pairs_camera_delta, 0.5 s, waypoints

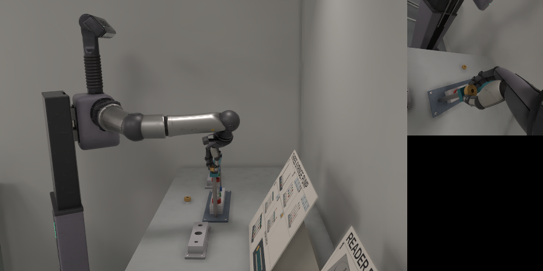R 34 110 1431, 4 98 21, -42 -18 89, 21, tips 13 21 104, 21 55 105, 5 56 105, -9 36 47. Base. Camera 604, -4 -98 -21

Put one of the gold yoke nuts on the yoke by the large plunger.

position x=+2 y=+0 z=+0 rotation rx=+1.0 ry=+22.3 rz=+4.9 grip=-15 thumb thumb_x=+0 thumb_y=+12 thumb_z=-3 index index_x=-2 index_y=-5 index_z=-2 middle middle_x=+0 middle_y=-4 middle_z=-1 ring ring_x=+0 ring_y=+0 ring_z=+0 | base forward=+0 left=+0 turn_left=+0.0
